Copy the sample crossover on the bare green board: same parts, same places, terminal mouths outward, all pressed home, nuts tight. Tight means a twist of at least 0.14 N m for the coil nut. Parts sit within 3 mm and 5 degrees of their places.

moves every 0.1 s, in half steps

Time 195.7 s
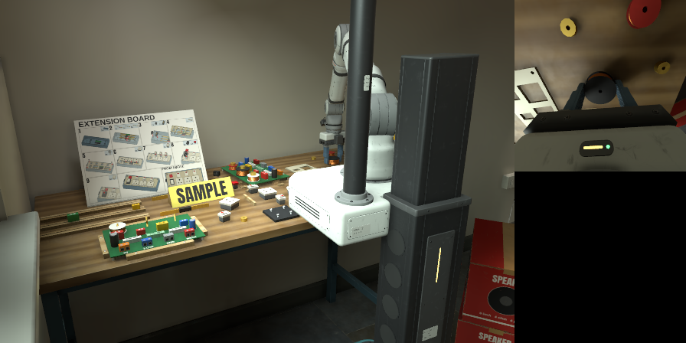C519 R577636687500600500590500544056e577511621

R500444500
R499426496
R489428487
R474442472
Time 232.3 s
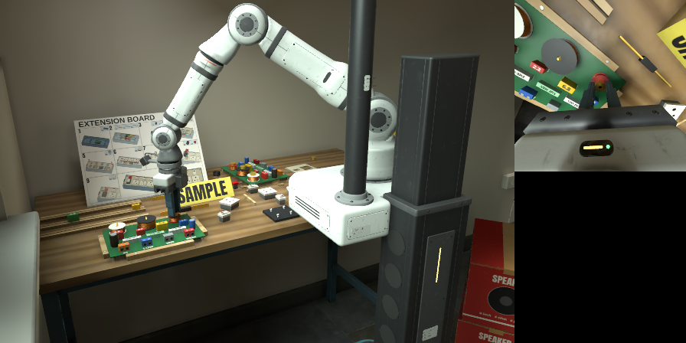C519 R436629541500600500544500590020e496499537

R498500501500614500500
R498500501503614501500
R499500503503614501500
R499500503502614499500
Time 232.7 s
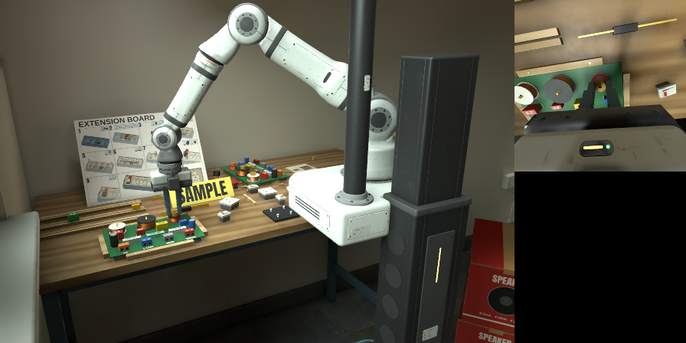C519 R436629541500600500596500528020e496499537

R501500502502614499500
R501500502502614499500
R501500502502614499500
R501500502502616499500
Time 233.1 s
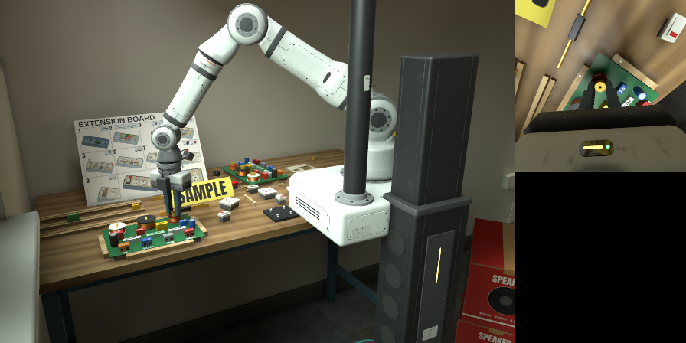C519 R436629541500600500586500449020e496499537

R501500502502616499500
R501500502502614499500
R501500502503606501510
R501500502503568501508
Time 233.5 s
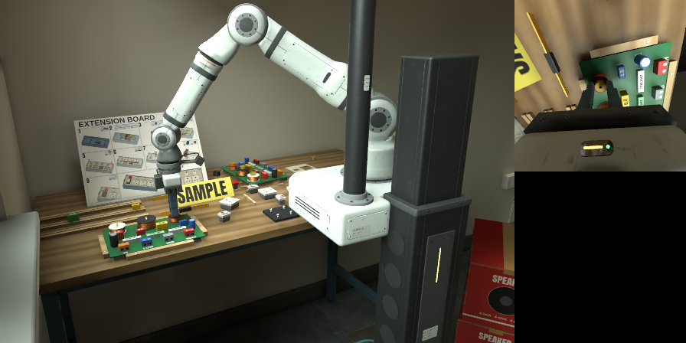C519 R436629542500600500526500403028e496499537

R500500500500526500500
R502500499500504500500
hold
hold
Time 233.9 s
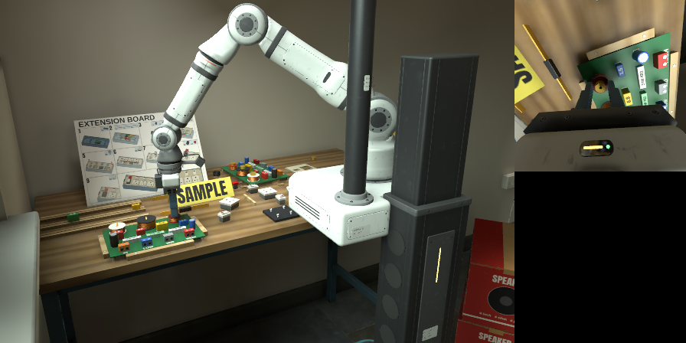C519 R436629542500600500521500402028e496499537

hold
R500500500500454500500
R500500500500408500500
R500498500500388500500
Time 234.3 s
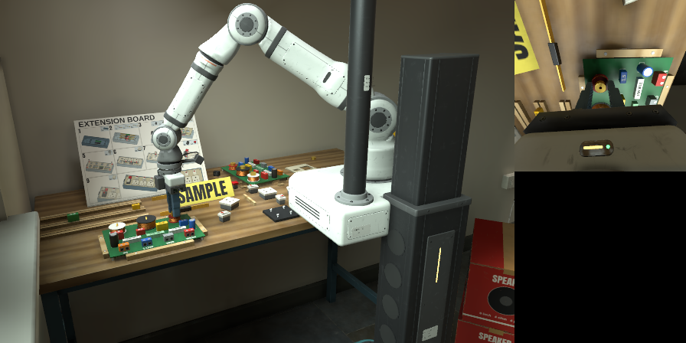C519 R436629542500600501559501419028e496499537

R500498500499386498500
R500500500497386499500
R500500500498386501500
R500500500498386501500
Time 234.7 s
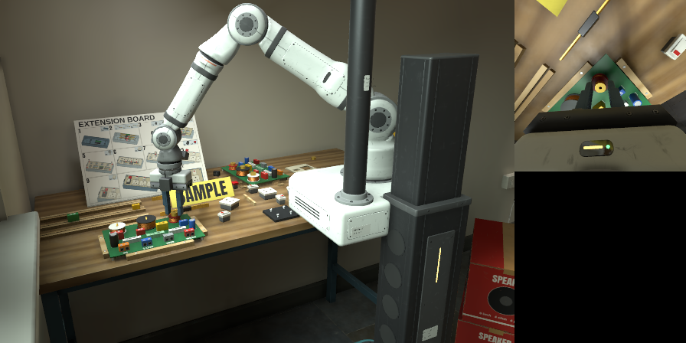C519 R436629542499600500599501488028e496499537

R500498500500386500500
R500500500500386500500
R500500500500386500500
R500498500497386499500
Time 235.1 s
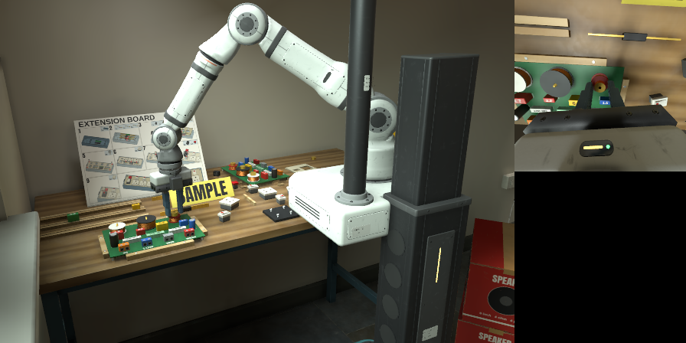C519 R436629542499600500576500565028e496499537

R499498498497386499500
R500500500500386500500
R500500500500386500500
R500500500500386500500
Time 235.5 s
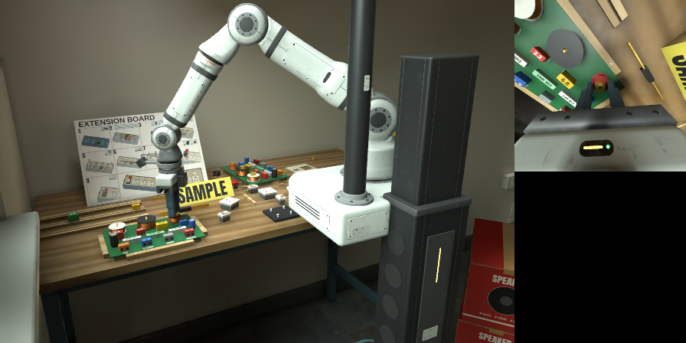C519 R436629541500600500505500600028e496499537

R500500500498386501500
R502500499498386501500
R502498499500386500500
R500498500500384500500
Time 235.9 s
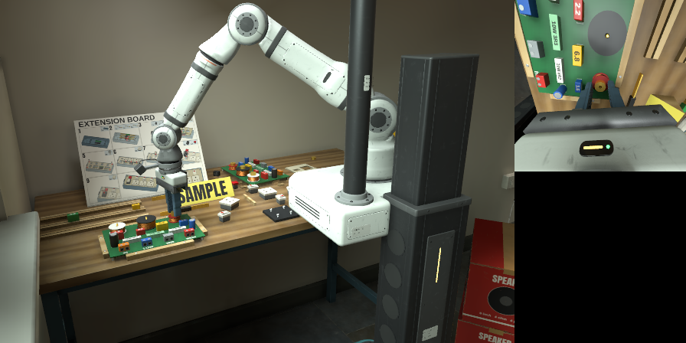C519 R436629541500600500430500571028e496499538

R500500500500384500500
R500500500500386500500
R500500500500386500500
R500498500497386499500
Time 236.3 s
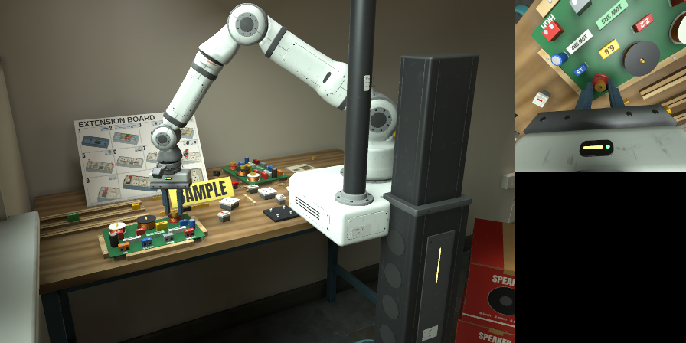C519 R436629541500600500400500497028e496499537

R500500500497386499500
R500500500498386501500
R500500500501386502500
R500498500500386500500
